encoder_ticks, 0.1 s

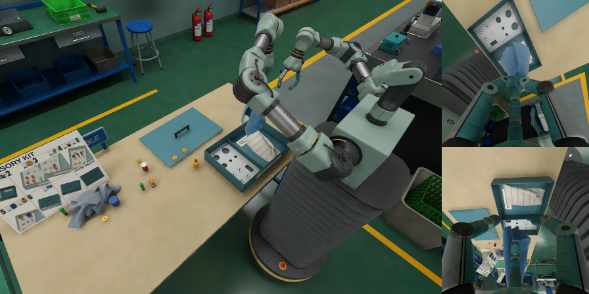R joints 98 47 -79 103 -108 110 56, 482 -189 372, 1 29 -96, -84 52 14, 61, tips 0 -38 147, 33 19 147, -33 19 146. L joints 116 15 -86 80 -115 131 20, 494 40 480, 1 0 -100, 100 -2 1, 0, tips 0 9 148, 5 -3 148, -6 -4 149. Torso joints 455. Base. Camera 18 794 1062, 42 -48 -77, -70 -71 5
3165,2588,1148,3225,819,3299,2686,61,0,-38,147,33,19,147,-33,19,146,3366,2216,1069,2956,744,3533,2280,0,0,9,148,5,-3,148,-6,-4,149,455,0,0,2048

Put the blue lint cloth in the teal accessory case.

3092,2626,1199,3231,872,3215,2642,61,0,-38,147,34,20,146,-33,19,146,3366,2215,1068,2955,744,3534,2279,7,0,-6,140,-12,7,136,12,7,136,455,0,0,2048
